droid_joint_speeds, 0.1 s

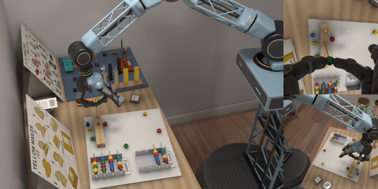R joints 19 61 35 71 -33 68 -163, 847 -12 161, -16 -1 -99, -99 -3 16, 13, tips 0 -21 158, 30 95 176, 0 15 160, -30 95 176. Torso joints 585. Camera 841 1237 1228, -12 -76 -63, -99 16 0

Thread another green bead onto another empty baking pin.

[-0.03, 0.11, -0.04, 0.00, -0.04, -0.11, 0.02, 1.00, 0.000, 0.000, 0.000, 0.000, 0.000, 0.000, 0.000, 0.000, 0.000, 0.000, 0.000, 0.000, -0.001]
